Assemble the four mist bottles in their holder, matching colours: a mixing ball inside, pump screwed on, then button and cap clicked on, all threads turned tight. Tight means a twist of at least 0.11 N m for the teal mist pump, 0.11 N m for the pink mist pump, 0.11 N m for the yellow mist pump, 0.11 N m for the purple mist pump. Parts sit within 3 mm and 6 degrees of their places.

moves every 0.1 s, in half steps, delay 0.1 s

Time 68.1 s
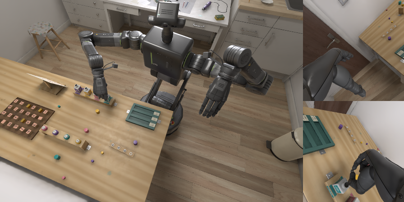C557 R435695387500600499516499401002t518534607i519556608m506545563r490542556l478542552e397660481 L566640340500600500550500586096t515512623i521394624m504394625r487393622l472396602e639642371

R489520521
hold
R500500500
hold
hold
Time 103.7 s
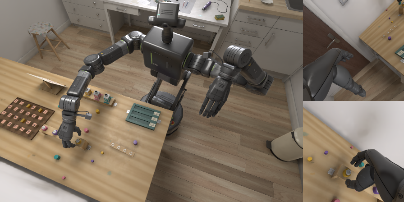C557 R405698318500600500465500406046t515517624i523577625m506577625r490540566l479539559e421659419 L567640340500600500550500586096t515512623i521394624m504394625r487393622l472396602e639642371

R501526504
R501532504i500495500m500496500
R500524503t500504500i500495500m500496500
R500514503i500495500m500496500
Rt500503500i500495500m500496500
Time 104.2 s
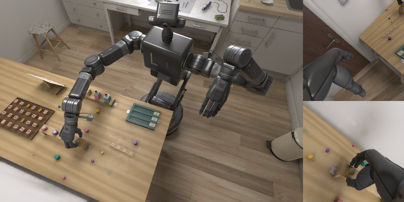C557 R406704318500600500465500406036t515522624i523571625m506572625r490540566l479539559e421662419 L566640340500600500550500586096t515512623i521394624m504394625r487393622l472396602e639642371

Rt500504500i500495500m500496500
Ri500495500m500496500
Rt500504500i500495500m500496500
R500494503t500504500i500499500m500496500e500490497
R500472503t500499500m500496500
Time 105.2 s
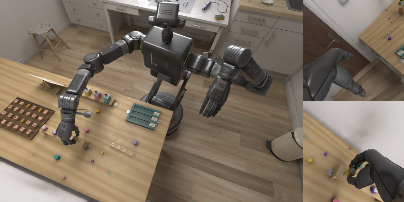C557 R406692318500600500465500406021t515528624i524564625m506563625r490540565l479539559e421656419 L567640340500600500550500586096t515512623i521394624m504394625r487393622l472396602e639642371

R492428568500466500500i499492498m500494498r500500497l501501497
R489452611500444500500t502513496r500500497e421500597
R483478641500432500500t502514496i498491498r500500497l501501498
R484488645501428499500t503516495i498490497m500493497r500500497l500500498
R484494645501426499500t503518494i498489496m499492496l500500498
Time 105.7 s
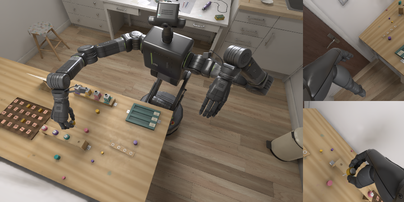C557 R404677337499600500497500400020t515529624i524564626m506563625r490540561l479540554e409653435 L566640340500600500550500586096t515512623i521394624m504394625r487393622l472396602e639642371

R487494642501426499500t503519494r500501497l500500498
R489496644501426499500l500501498
R487496645501426499500m500493497e477510581
R486496644501426499500
R486496644501426499500r499501499l500501499
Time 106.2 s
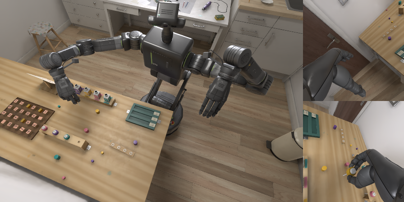C557 R401676372499600499556500417019t515529624i524563625m505562624r490541557l479541551e399658459 L566640340500600500550500586096t515512623i521394624m504394625r487393622l472396602e639642371

R488502640501428499500
R488510628503434497500
R491522596503450497500r500502499
R495532556503470500500
R499526525503486500500
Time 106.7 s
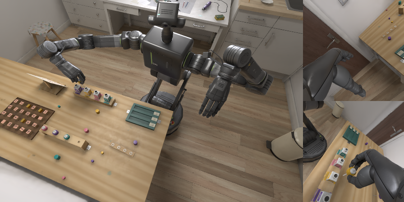C557 R398677403500600499592500460019t515529624i524563625m506562624r490542556l478542551e397661474 L566640341500600500550500586096t515512623i521394624m504394625r487393622l472396602e639642371

hold
hold
hold
hold
hold
R501498499
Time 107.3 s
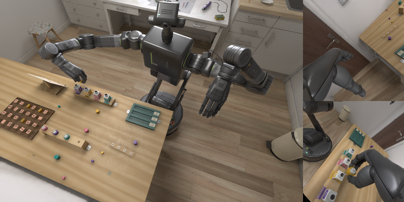C557 R397680406500600500594500466019t515529624i524563625m506562624r490543555l478542550e397662476 L566640341500600500550500586096t515512623i521394624m504394625r487393622l472396602e639642371

hold
hold
hold
R501504499503500497500
R503514497504500496500
R503532497506500497500
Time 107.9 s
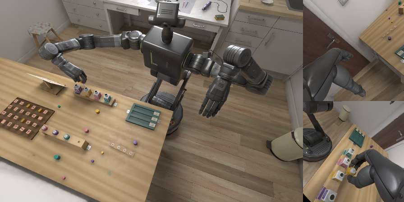C557 R397681406500600501594500466019t515529624i524563625m506562624r490543555l478542550e397662475 L566640341500600500550500586096t515512623i521394624m504394625r487393622l472396602e639642371

R500544500e500510508
R500550500500500500500e500510511
R500546503
R501540501
R501534501
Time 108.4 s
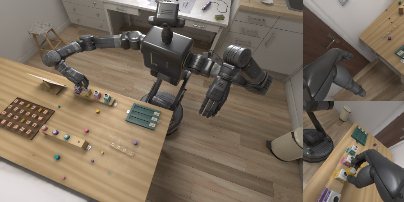C557 R398690405502600503594499466019t515529624i524563625m506562624r490543555l478542550e398665477 L566640340500600500550500586096t515512623i521394624m504394625r487393622l472396602e639642371

R501520501
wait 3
R500498500
hold
R501500501
R503504503
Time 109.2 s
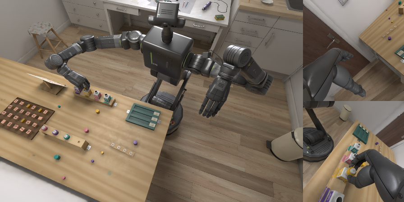C557 R398696405502600503594499466019t515529624i524563625m506562624r490543555l478542550e398667478 L566640341500600500550500586096t515512623i521394624m504394625r487393622l472396602e639642371

R503508503
R501512501
R500512500
R500510500
R501506501
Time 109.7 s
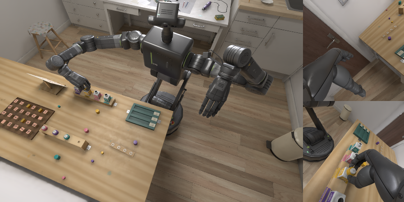C557 R398699405502600503594499466019t515529624i524563625m506562624r490543555l478542550e398667478 L566640341500600500550500586096t515512623i521394624m504394625r487393622l472396602e639642371

hold
hold
R500502503500528500500t504519494i498489496m500494498
R499502501500560500500
R498502504500590500500
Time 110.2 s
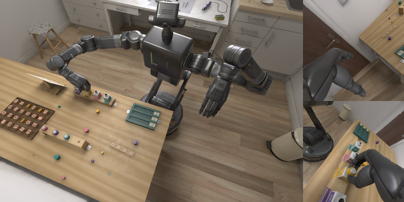C557 R398699405502600503594499465019t515529624i524563625m506562624r490543555l478542550e398668480 L566640341500600500550500586096t515512623i521394624m504394625r487393622l472396602e639642371

R500500503500604500500
R500502503500612500500
R501502501499612499500
R501500501499608499500
R501500501499602499500
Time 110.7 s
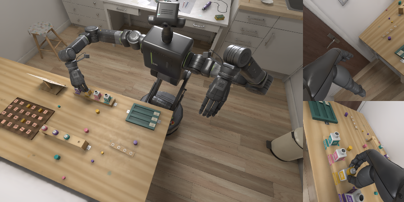C557 R398699406503600501530500405019t515529624i523563625m506563624r490543555l478542550e401663502 L566640341500600500550500586096t515512623i521394624m504394625r487393622l472396602e639642371

R503502500499600499500
R503502500500598500500
R503502500500602500500
R503502500500608500500e484512450
R501502499500612500500
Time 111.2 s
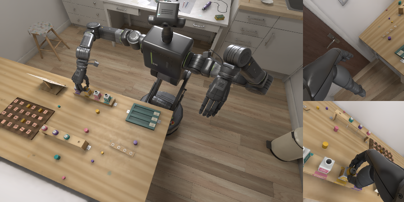C557 R398699406503600498455500411019t515529624i523563625m506563624r490543555l478542550e403662506 L566640341500600500550500586096t515512623i521394624m504394625r487393622l472396602e639642371

R501500499500614500500
R501500499501604501500e480524393
R501500499501582501500
R501500499501560501500
R501500499500552500500e495492445
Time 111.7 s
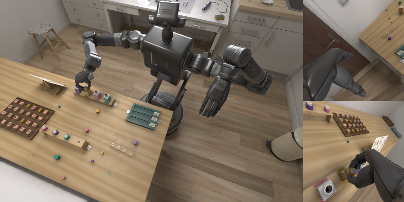C557 R398699406500600496402500480019t515529624i523563625m506563624r490543555l478542550e398666485 L566640341500600500550500586096t515512623i521394624m504394625r487393622l472396602e639642371

R501500499501552499500e495454450
R500502500501556499500e498420453
R500500500501560499500e503408451
R500500500500564500500e508416449
R500500500500574500500e514424441
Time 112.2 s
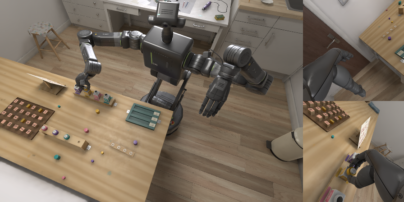C557 R398699405499600496404500527019t515529624i523563625m506563624r490543555l478542550e398654473 L566640341500600500550500586096t515512623i521394624m504394625r487393622l472396602e639642371

R500500500501590499500e520428433
R500500500501600499500e522440433 Le503498503
R500500500500598500500e521458443 Le501500501
R500500500500578500500e516476461
R500500500500542500500
